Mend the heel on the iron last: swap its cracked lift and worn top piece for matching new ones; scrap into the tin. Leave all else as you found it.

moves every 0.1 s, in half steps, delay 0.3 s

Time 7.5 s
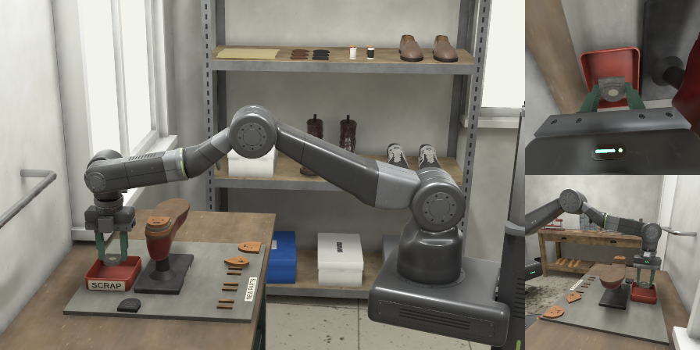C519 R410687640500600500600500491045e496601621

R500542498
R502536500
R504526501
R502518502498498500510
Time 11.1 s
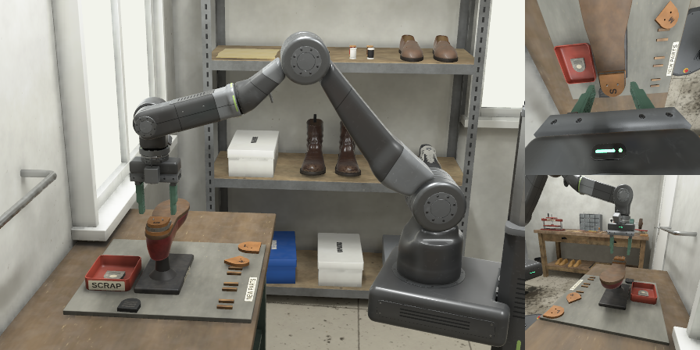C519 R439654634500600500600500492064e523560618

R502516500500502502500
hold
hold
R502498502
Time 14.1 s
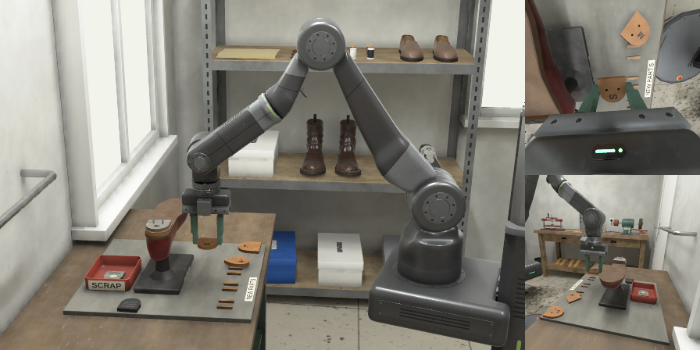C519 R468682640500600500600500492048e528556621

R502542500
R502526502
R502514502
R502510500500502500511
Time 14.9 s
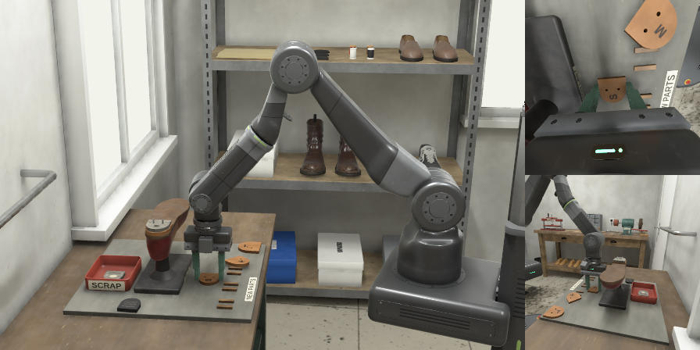C519 R468700640500600500600500491048e518565621

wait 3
R502472502500500500510
R502442502
R502412500
R502390500
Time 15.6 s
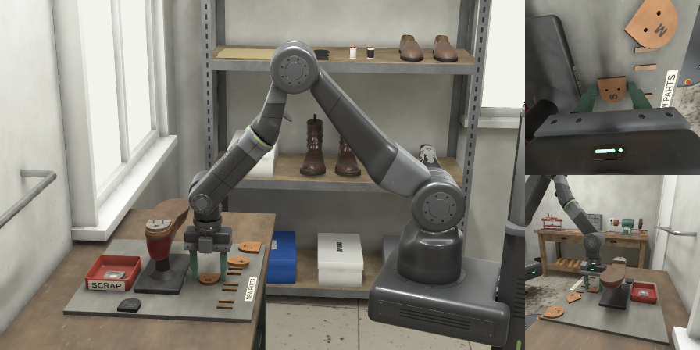C519 R468700640500600500600500491059e519564621

R500378500
R498378500
R488380498
R471384494
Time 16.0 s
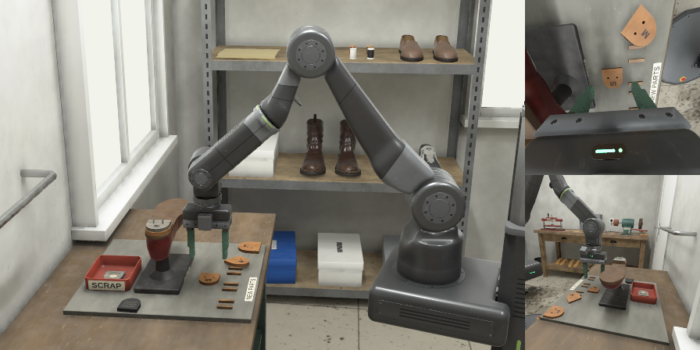C519 R468675640500600500600500491069e532552621

R448408489
R426438485
R405476480
R398506479
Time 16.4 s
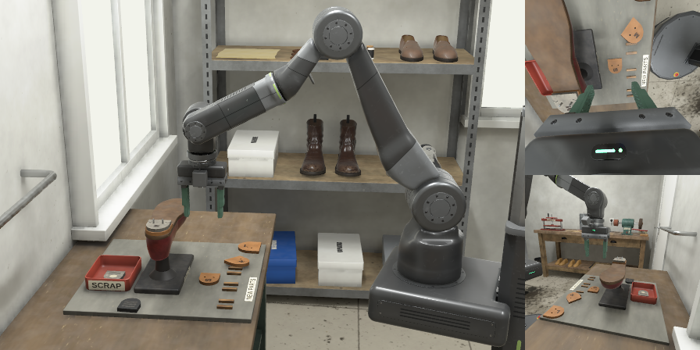C519 R461651638500600500600500491069e540547620

R425532483
R461542491
R486528498
hold
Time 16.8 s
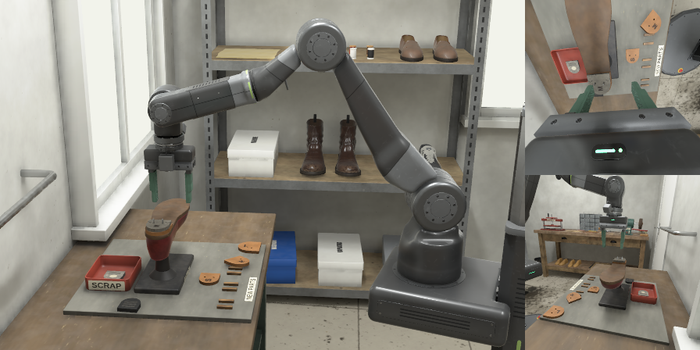C519 R443649634501600500600499491069e526558618

hold
hold
R502512500
R502526500
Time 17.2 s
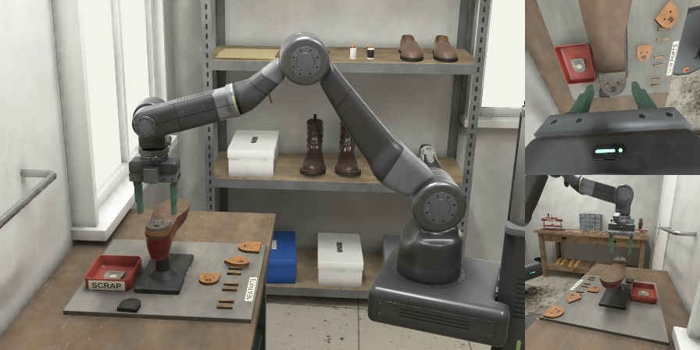C519 R439654634500600500600500491069e523560618

R502528500
R504522499
R504518501
R502512502
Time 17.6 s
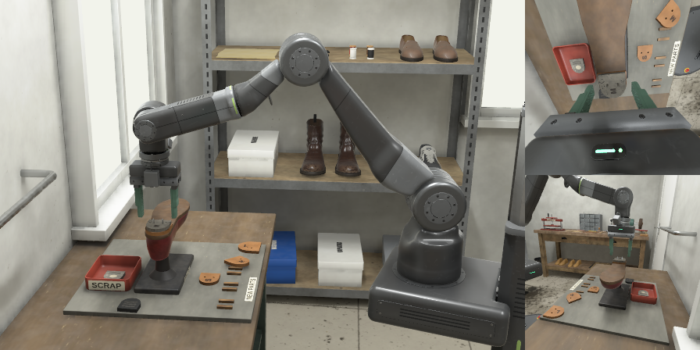C519 R439659634500600500600500491069e522561618

hold
R502500500
R502498500500498502472
hold
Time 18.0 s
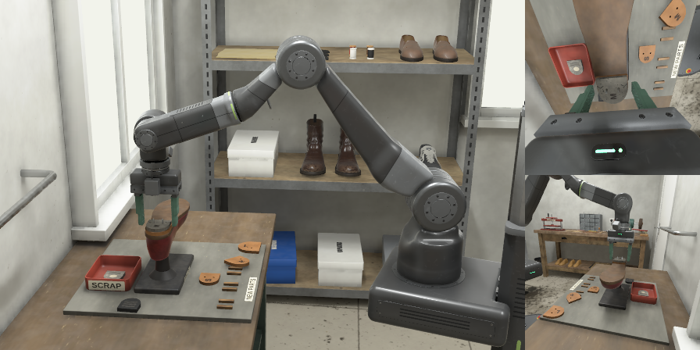C519 R439662634500600500600500491069e521562618

R502498502500500500500
hold
hold
hold
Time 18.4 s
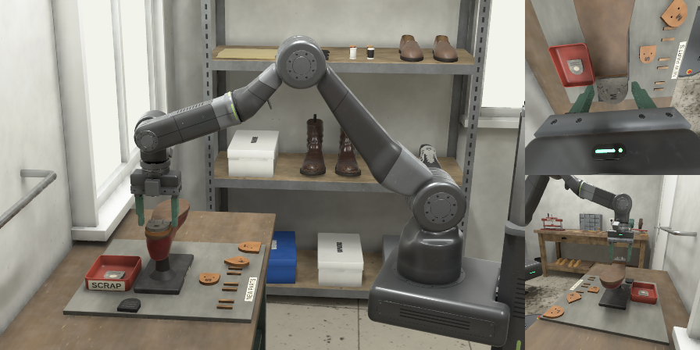C519 R439662634500600500600500492054e521562618

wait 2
R502488500
R502476500
R504466499
R500460502
R486454504
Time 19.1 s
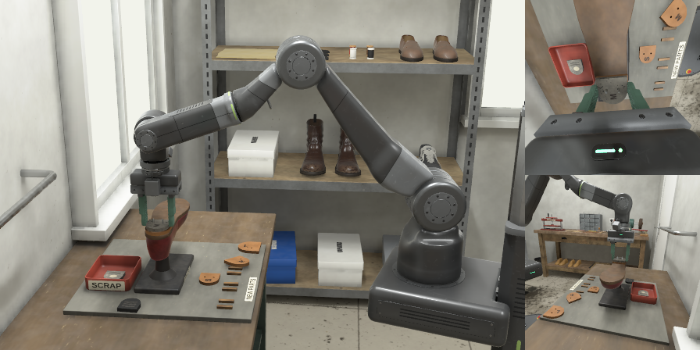C519 R439660634500600500600500491053e522562618

R467456508
R437478514
R412504519
R410530520
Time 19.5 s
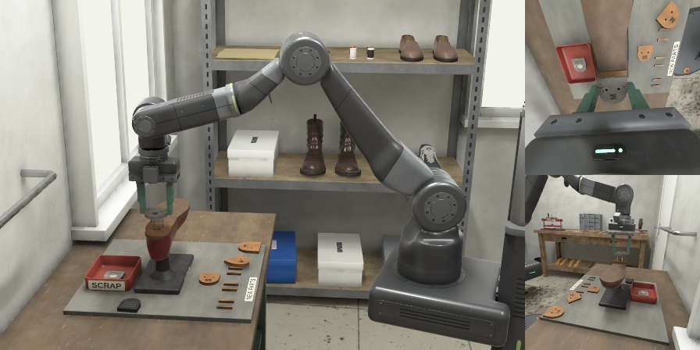C519 R437652634500600500600500491053e522562618

R422550518
R441574514
R459594509
R474604505
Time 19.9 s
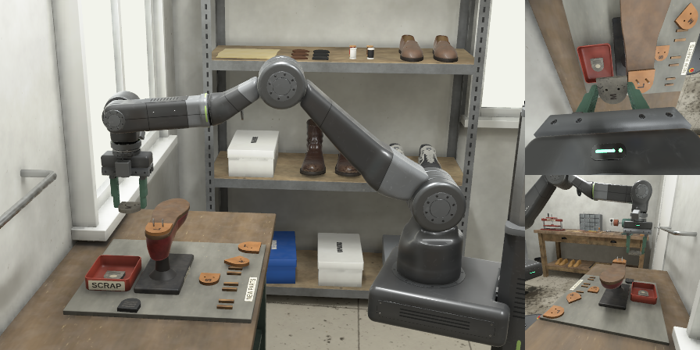C519 R416656638501600500600499491053e506581620

R488604504
R498586502
R502562502
R504530499
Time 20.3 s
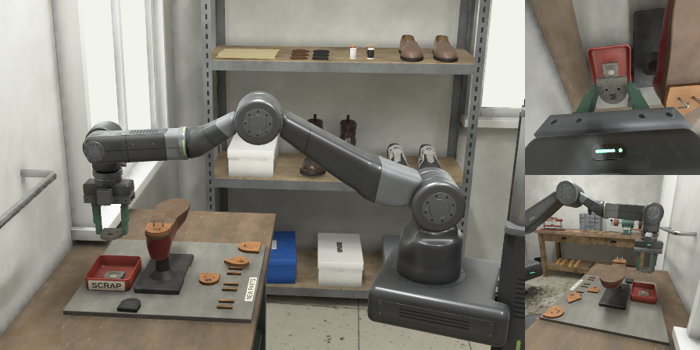C519 R409679640500600500600500491053e497597621

hold
hold
R502498502
R502502502
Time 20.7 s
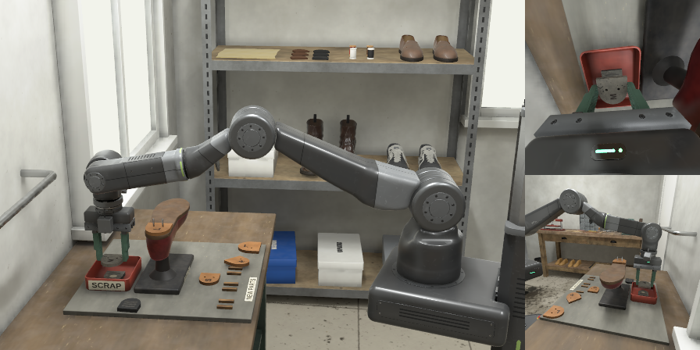C519 R409687640500600500600500491053e496601621

R502516502
R502530502
R502534502
R502528500
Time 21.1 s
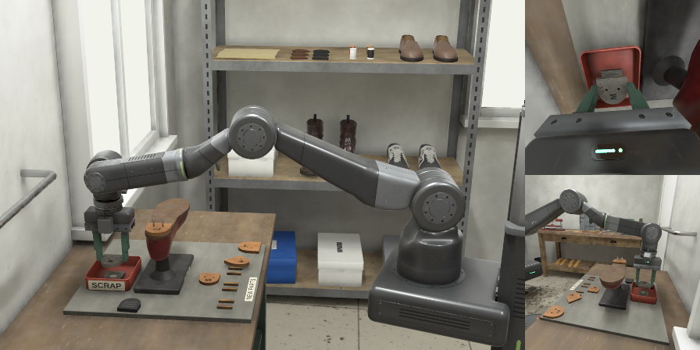C519 R409688640500600500600500491053e496602621

R502520500
R502514500500500500510
R502506502500500500508
hold
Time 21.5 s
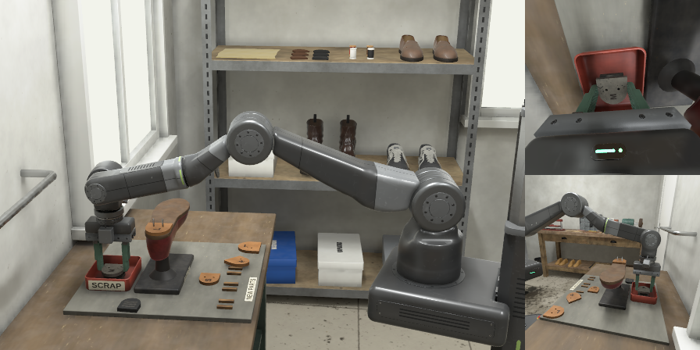C519 R409695640500600500600500491053e495605621

hold
hold
hold
hold
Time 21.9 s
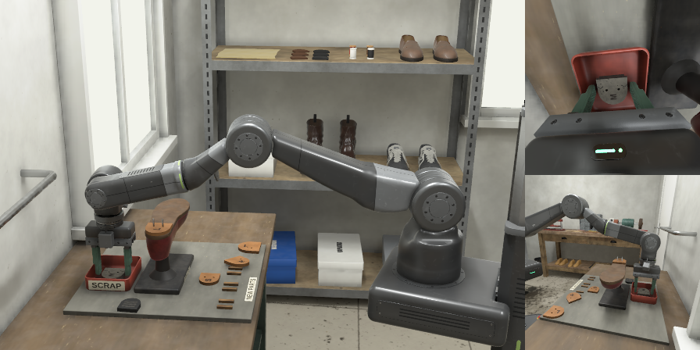C519 R409697640500600500600500491061e494606621

hold
R504488499
R504476499
R502466500
R502460502500500500509
R502440502
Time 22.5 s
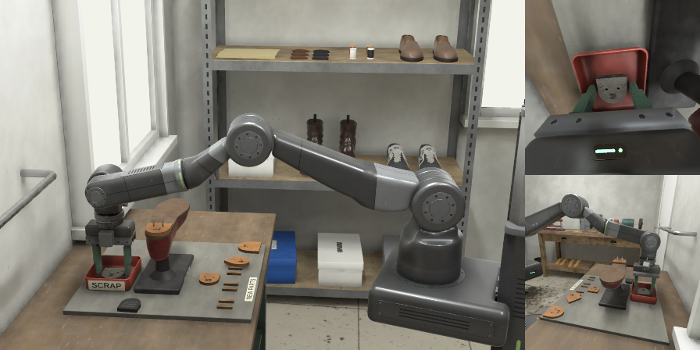C519 R410694640500600500600500491061e495604621

R502418502
R504400501
R506388501
R521388505500498500500
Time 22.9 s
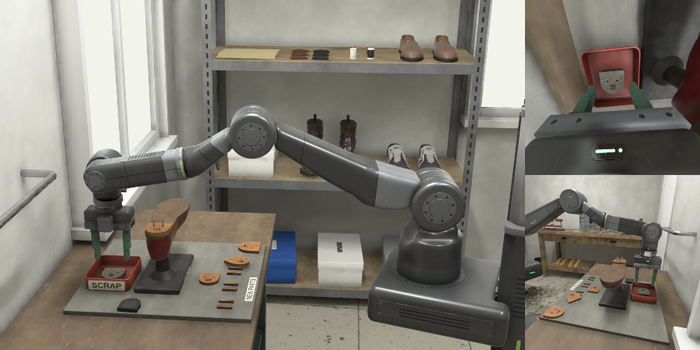C519 R409679640500600500600500491070e497598621

R540396513500496500500
R567422522500486500500
R590454529500474500500
R605486533500466500500
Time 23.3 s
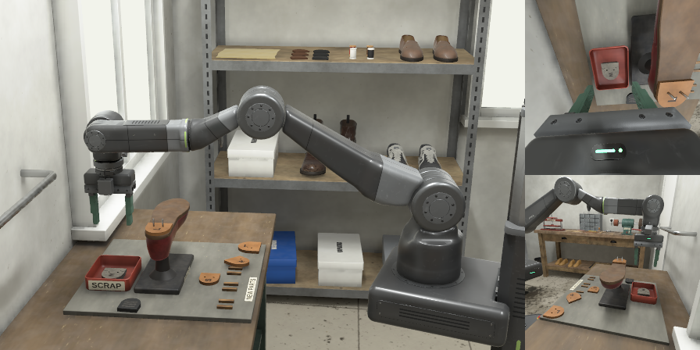C519 R415656642500600500600500494070e504585621

R609510532500462500500
R609522532498458498500
R609526532498454498500
R611526532496454501500
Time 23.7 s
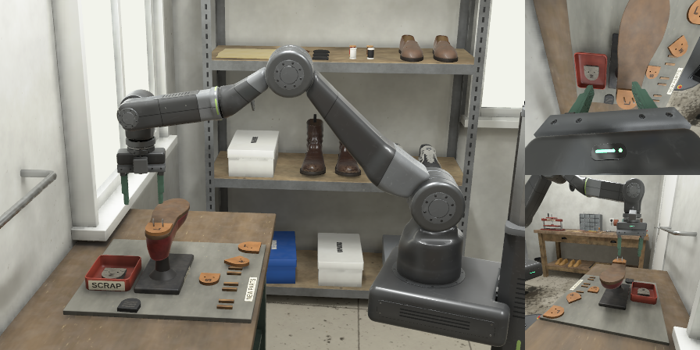C519 R435654648499600500599501517070e520564624

R611526532496456501500
R609532532494460501500
R603542529494466501500
R592560527494478501500
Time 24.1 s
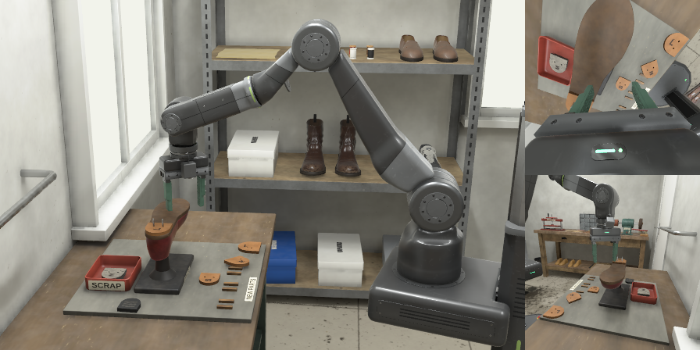C519 R462661656499600497585502553070e533552628

R579576520492486501500
R558592515494494501500
R539596509496498501500
R521582503496500499500
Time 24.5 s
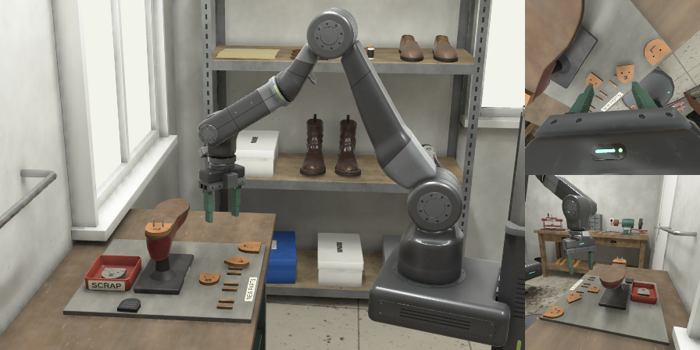C519 R481676661499600491575507566070e538550634

R510560501
R504532499
R502508500
hold
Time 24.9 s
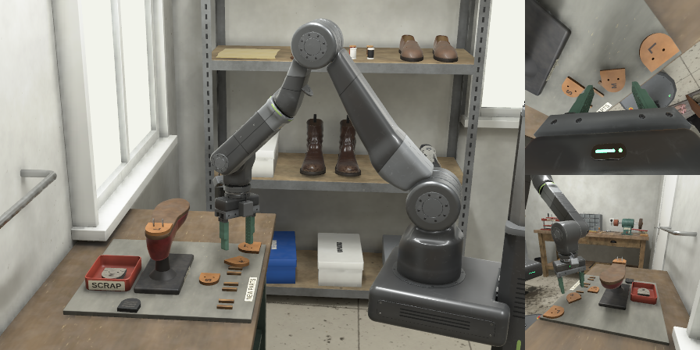C519 R485692662500599488575508565070e530557639

hold
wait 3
R500500498
hold
hold
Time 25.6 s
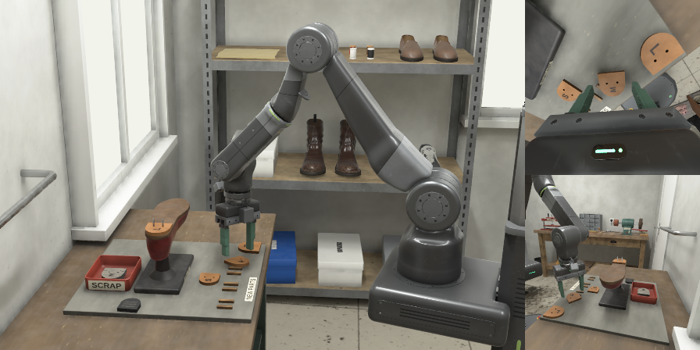C519 R485693662499599489575508565070e529558639

R502498500
hold
R502504500
R500516498500498500500
R500524498
R500522498
R502516498
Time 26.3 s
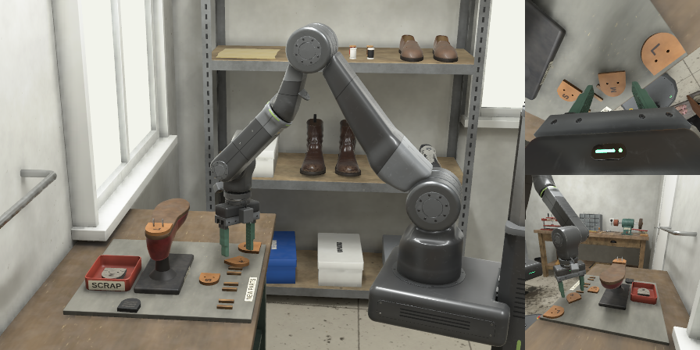C519 R485694662500599489575508566070e528559639

R502512498
hold
R502502500
R502500500500500502471
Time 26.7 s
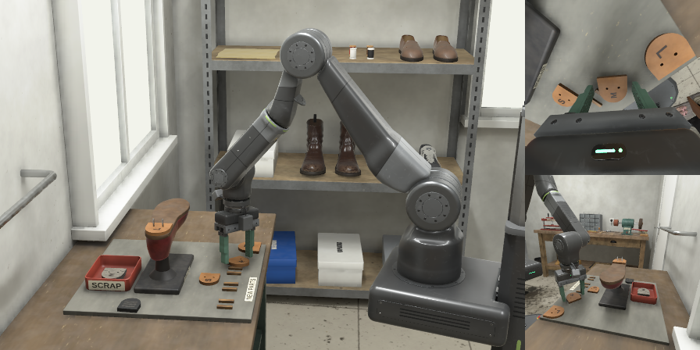C519 R485698661500599488575508566070e525562640

hold
hold
hold
hold
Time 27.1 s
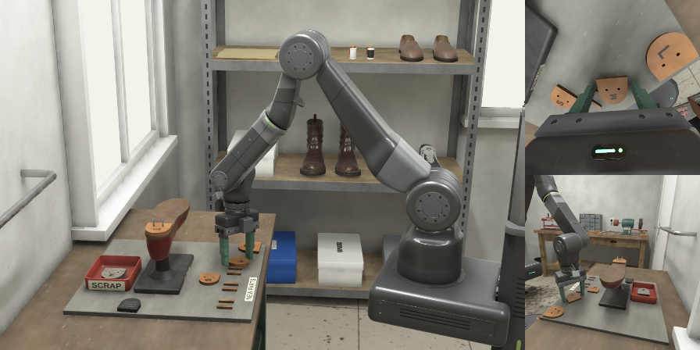C519 R485699661499599489575508566070e525562640

hold
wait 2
R502476502502502500500
R500448502504508498500
R500420500508516497500
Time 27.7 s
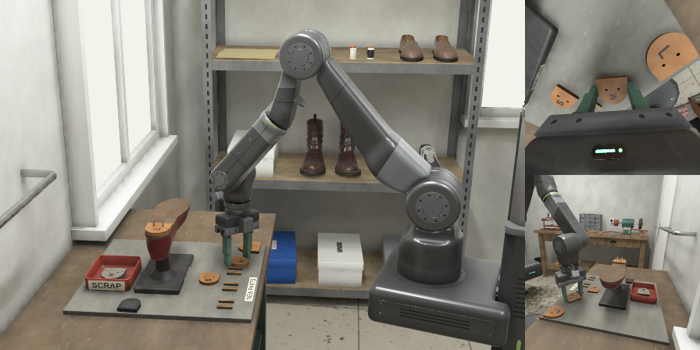C519 R485699661499599489575508566053e525562640

R498400498510522497500
R489390491510528499500
R474392485510532499500
R456404473508534497500
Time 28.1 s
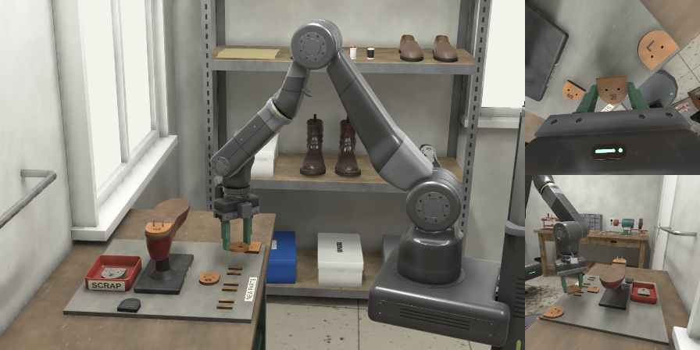C519 R484683662500600494582504558053e535552635

R441416463504536499500
R425434453502538500500
R416448446500538500500
R410460443500536500500
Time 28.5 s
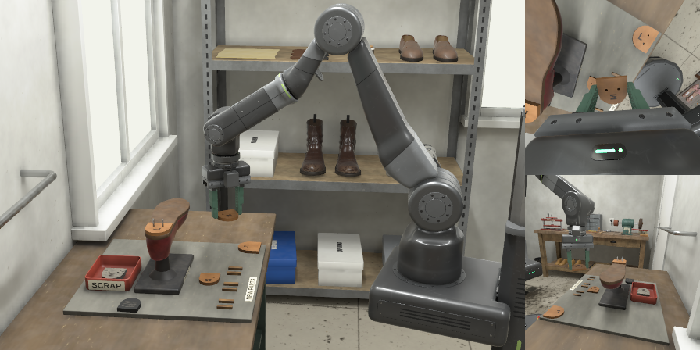C519 R473659655500600500595500531053e542546628

R410468441500534502500
R412478441498530502500
R416486444498526500500
R434506458500518500500
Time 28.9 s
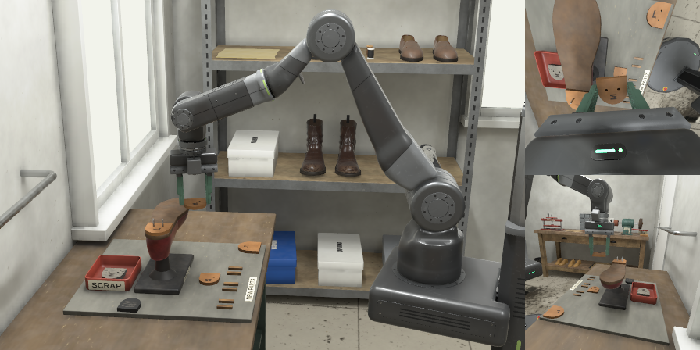C519 R452651642500600500600500504053e534551622

R456522471500512502500
R480522488
R498516498
R504510501
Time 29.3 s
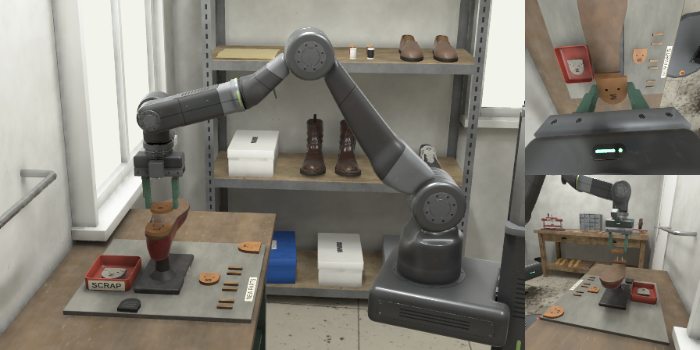C519 R439654633500600500600500491053e524559618

hold
hold
hold
hold
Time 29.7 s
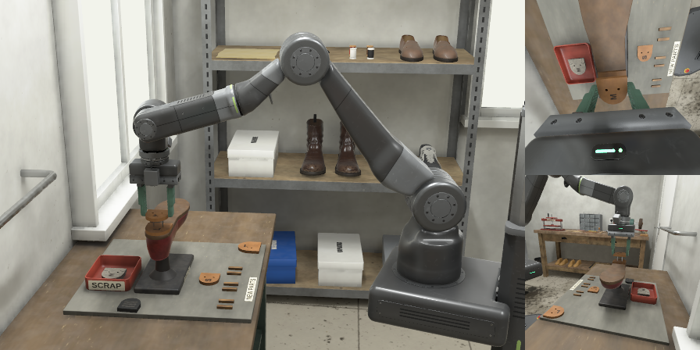C519 R439656634500600500600500491053e523560618

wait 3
R504500501
R504504501
R502506502
R502508500
R502508500
R502508502
R502508502
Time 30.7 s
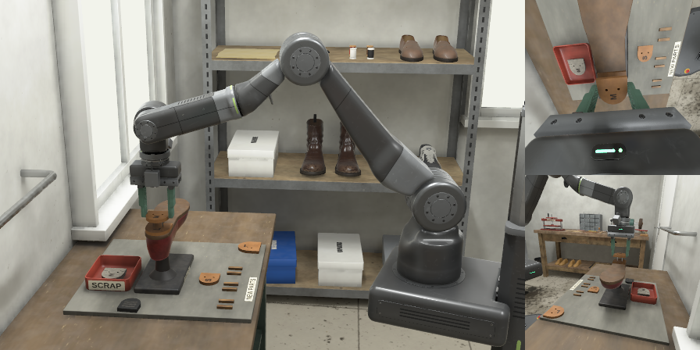C519 R439657634500600500600500491053e523561618

R504508499
R504508499
R502508502
R502508502
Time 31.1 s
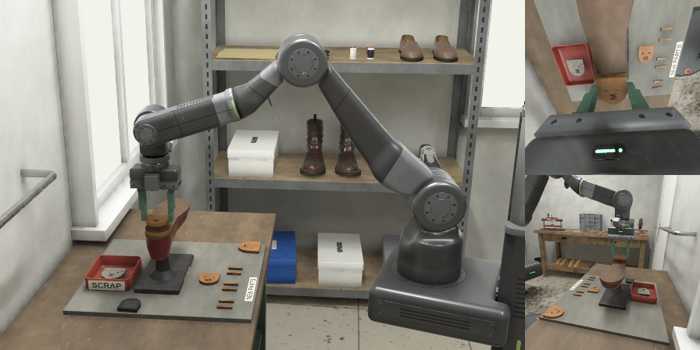C519 R439659634500600500600500491053e522561618

R502508500
R502506500
hold
hold
